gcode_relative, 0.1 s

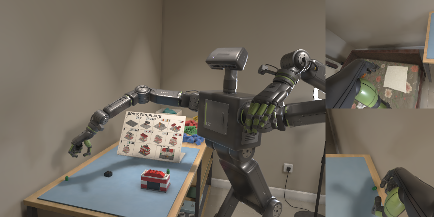R 651 -350 933, 0 0 -100, 99 -11 0, 12, tips 18 28 107, 17 66 108, 6 43 74, -10 40 66, -21 40 59. L 277 403 1228, 0 0 -100, -100 0 0, 96, tips 15 12 123, 21 -106 124, 4 -106 125, -13 -107 122, -28 -104 102. Base. Camera 909 902 1410, -49 -85 -18, -87 50 3

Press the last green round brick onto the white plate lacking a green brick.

T1 G91 G1 X12.5 Y-9.3 Z0.6 A0.3 B-0.1 C-4.2 S12.4
